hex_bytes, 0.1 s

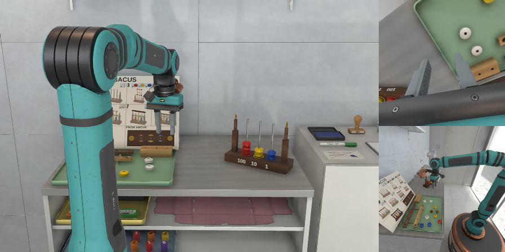R -78 442 1309, 1 100 0, -95 1 30, 38. Camera 599, 0 31 95, 100 0 0

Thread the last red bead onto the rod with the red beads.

8948FA85D8008047B9A81
